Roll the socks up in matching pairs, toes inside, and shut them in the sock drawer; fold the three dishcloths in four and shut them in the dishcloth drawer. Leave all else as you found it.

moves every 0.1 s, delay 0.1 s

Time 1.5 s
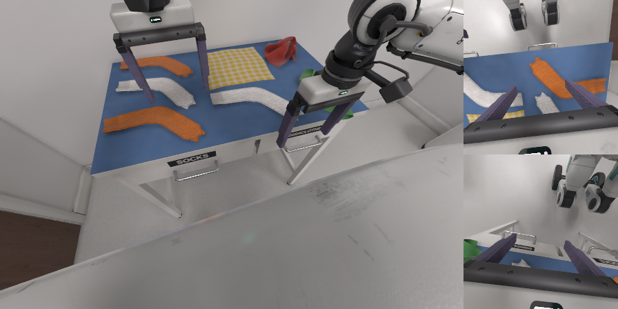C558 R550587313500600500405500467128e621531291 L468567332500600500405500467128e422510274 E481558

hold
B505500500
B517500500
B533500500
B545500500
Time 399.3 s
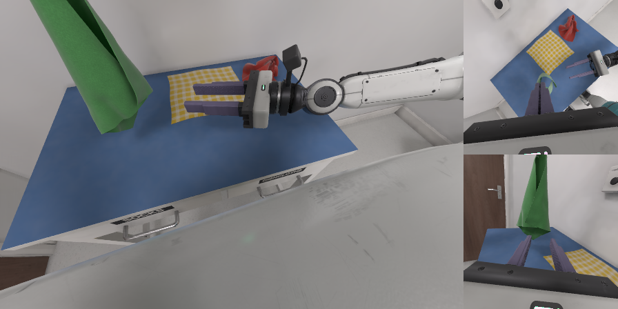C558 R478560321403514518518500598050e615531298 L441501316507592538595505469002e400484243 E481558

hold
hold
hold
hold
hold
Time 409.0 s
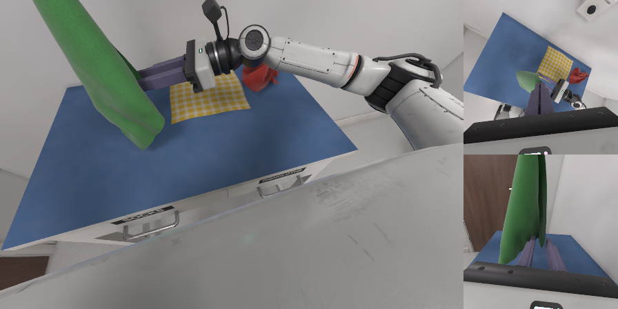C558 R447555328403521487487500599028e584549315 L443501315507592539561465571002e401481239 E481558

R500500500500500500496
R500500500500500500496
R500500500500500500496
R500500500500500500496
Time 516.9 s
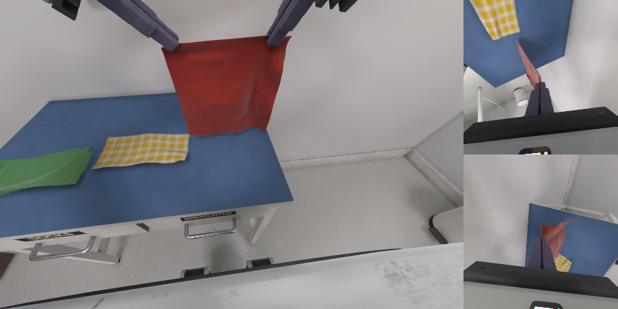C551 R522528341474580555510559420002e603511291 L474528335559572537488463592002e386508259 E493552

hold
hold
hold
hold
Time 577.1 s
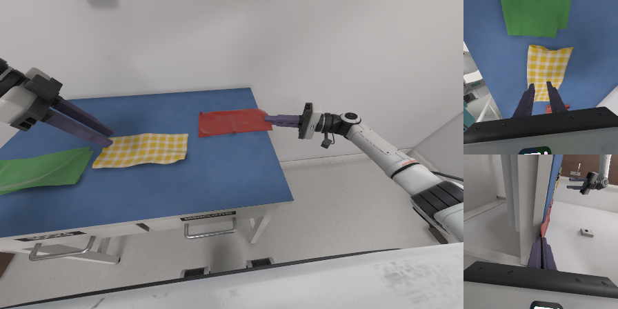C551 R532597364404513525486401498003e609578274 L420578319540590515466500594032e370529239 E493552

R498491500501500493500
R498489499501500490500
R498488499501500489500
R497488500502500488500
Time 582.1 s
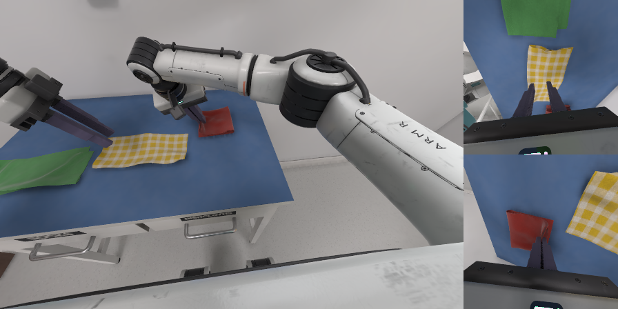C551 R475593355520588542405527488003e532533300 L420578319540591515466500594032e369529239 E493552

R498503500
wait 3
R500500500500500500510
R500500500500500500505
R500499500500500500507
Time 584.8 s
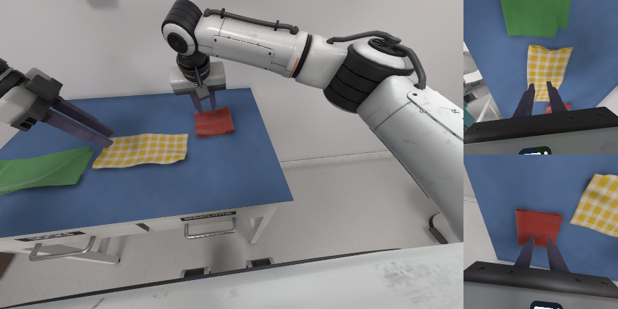C551 R481583356500592539401505487032e551530306 L420578319540590515466500594032e369529239 E493552

R527501505499500502500
R527504505499500502500
R526506505
R524506504499500501504
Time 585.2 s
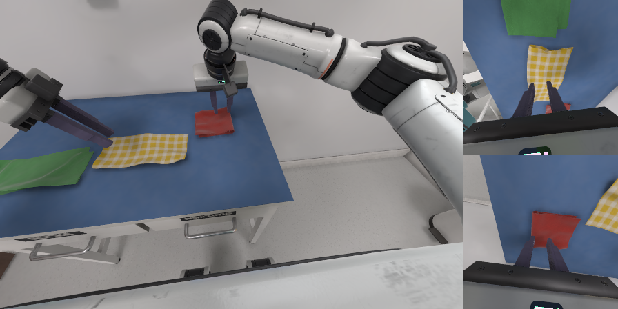C551 R494584359496593538401501486032e565532307 L420578319540590515466500594032e369529239 E493552

R520505503
R513503502500501501500
hold
hold
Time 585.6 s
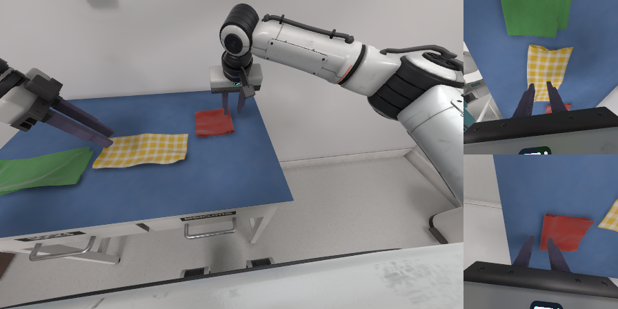C551 R501585360495593537401500487036e573534306 L420578319540590515466500594032e369529239 E493552

R500500500
hold
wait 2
R495506502500499501503
R490512503500498502505e498504499
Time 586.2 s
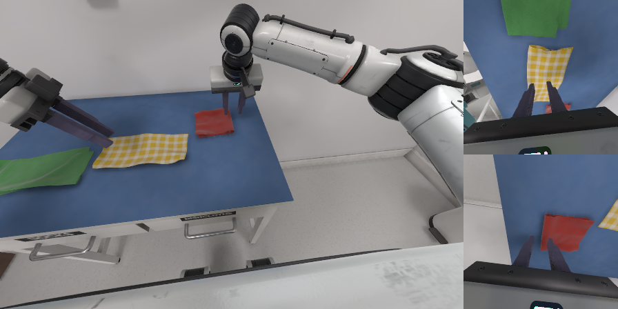C551 R502585360495593537401500487036e574534306 L420578319540590515466500594032e370529239 E493552

R490514502499498503500
R491512502
R495511501500499501500
R498510500
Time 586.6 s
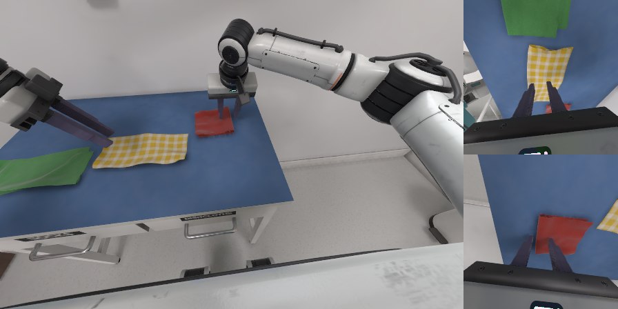C551 R497591361491593536401496485041e572537306 L420578319540591515466500594032e370529239 E493552

R500508500
R500507500
R500507500
R500506500
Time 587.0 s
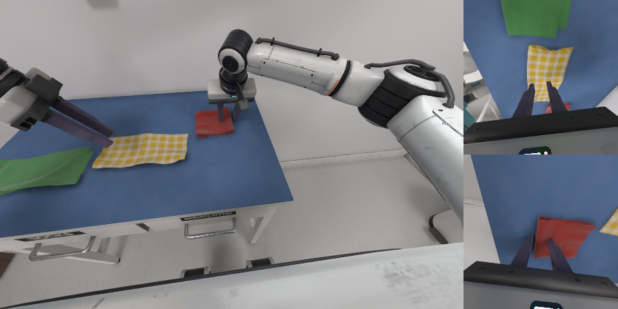C551 R497595361491593536401496484041e572539306 L420578319540590515466500594032e370529239 E493552

R500504500
R500503500
R501503500
hold
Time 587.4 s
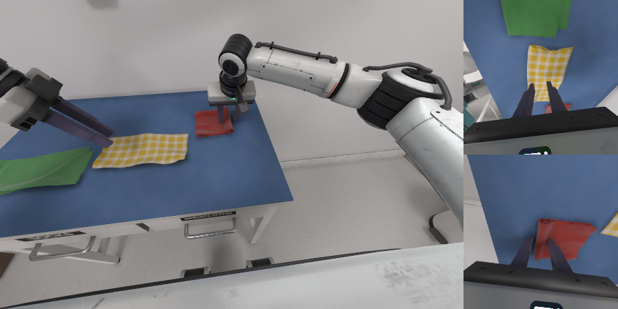C551 R497596361490593537401496484041e572540306 L420578319540590515466500594032e370529239 E493552

hold
R500503499500500500494
R499503499
R498502499
R497502499
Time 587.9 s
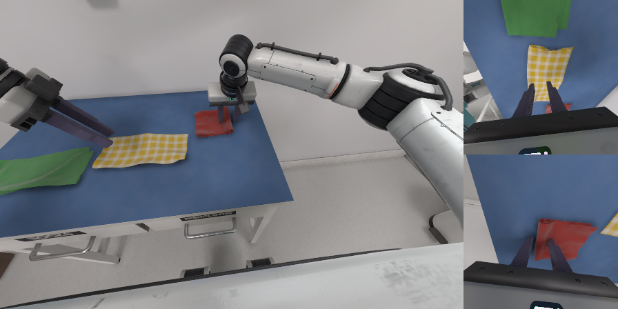C551 R497596361490592537401495484041e572540306 L420578319540590515466500594032e369529239 E493552

R496502499
R497502499499500500494
R496502499
R497502499500500499494
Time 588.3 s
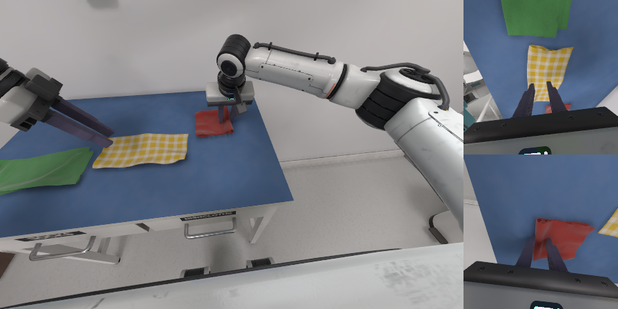C551 R496596361490593537401495484029e571540306 L420578319540590515466500594032e370529239 E493552

R496502499
R497502499500500500494
R497502499
R497502500499500500494
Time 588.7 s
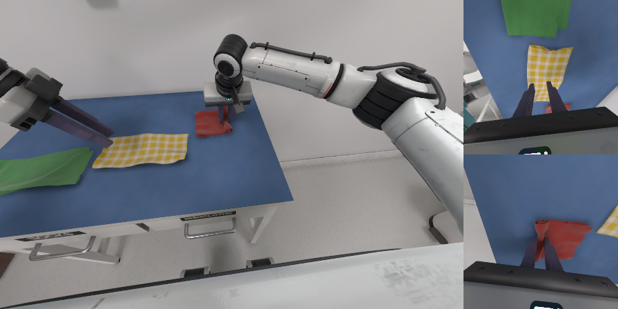C551 R494596361490592537401496484018e570540306 L420578319540590515466500594032e370529239 E493552

hold
R498503499500500500495
hold
R498503499500500500497
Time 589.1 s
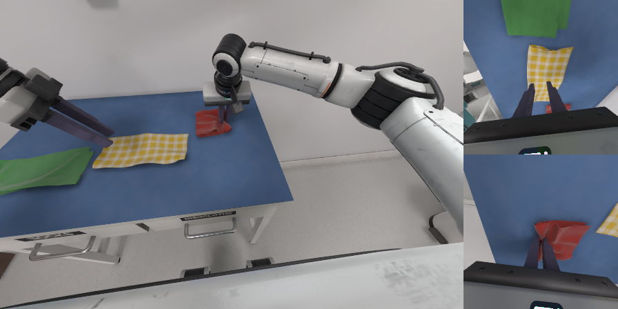C551 R494596361490593537401496485009e569540306 L420578319540590515466500594032e369529239 E493552

hold
R498503499499499500497
hold
hold
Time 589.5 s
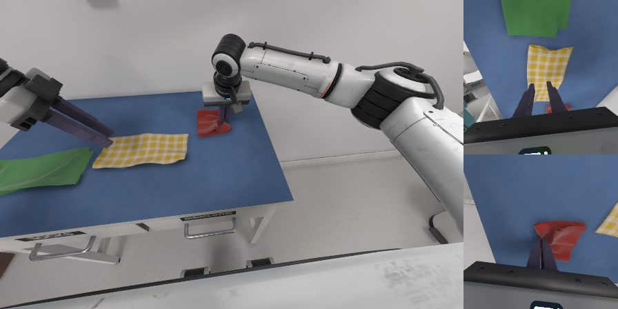C551 R494596361490592537401496484004e569540306 L420578319540590515466500594032e369529239 E493552

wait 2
R500503500499500500504
hold
R500503499500500500500
hold
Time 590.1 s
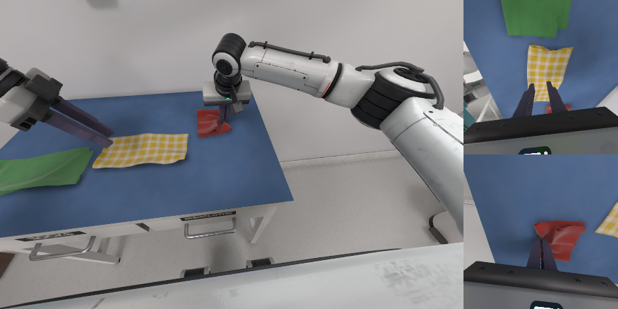C551 R494596361490593536401496484004e569540306 L420578319540590515466500594032e369529239 E493552

hold
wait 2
R499500500
R498496499
R498494499
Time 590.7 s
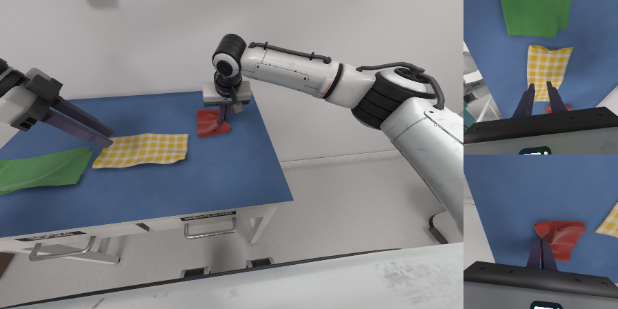C551 R494596361490592537401496484004e569540306 L420578319540590515466500594032e369529239 E493552

R498492499
R497489500
R496487500
R495485499
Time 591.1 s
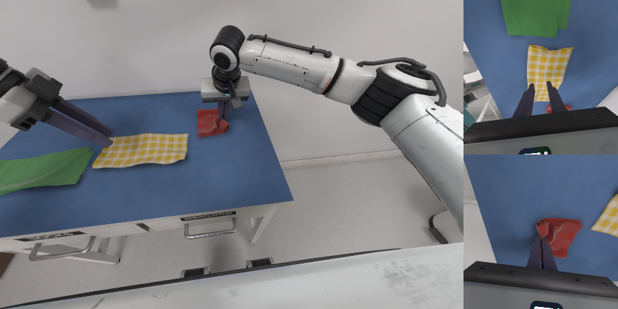C551 R493592360490593536401496484004e568538306 L420578319540591515466500594032e370529239 E493552

R493484499e493488500 Le500499500
R493485499
R494486499
R495488499
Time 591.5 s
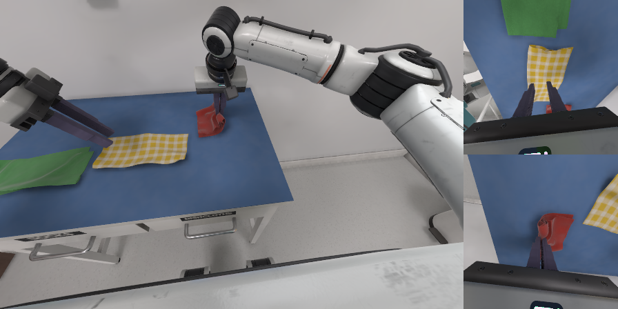C551 R490585360490593537401496484004e565534307 L420578319540590515466500594032e370529239 E493552

R496491500
R498496500
hold
R500500500
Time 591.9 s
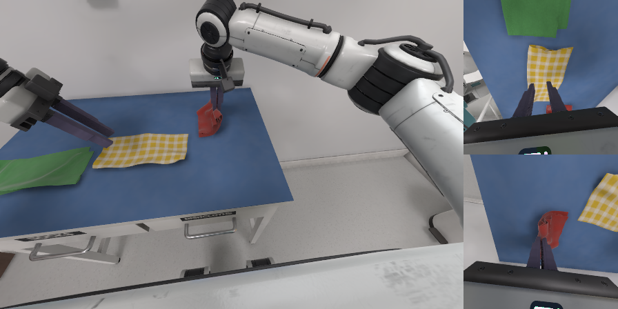C551 R488582360490593536401496484004e563532307 L420578319540590515466500594032e370529239 E493552

hold
R500499500
R497494499
R494488499
R493483498
